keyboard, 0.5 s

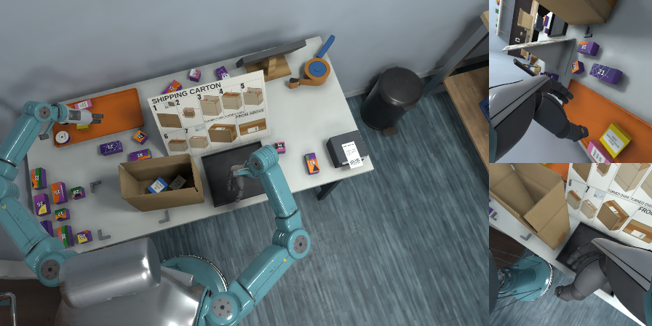R -47 1244 278, -22 69 -69, -37 59 72, 53, tips 15 13 124, 21 81 125, 4 81 125. L -611 1293 578, -17 91 37, -99 -17 -3, 65, tips 15 -7 124, 21 -87 126, 4 -87 125. Base. Camera 2226, -1 96 30, 100 1 0

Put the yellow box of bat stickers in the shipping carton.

L> a63 f70 w32 i8 q5 l8
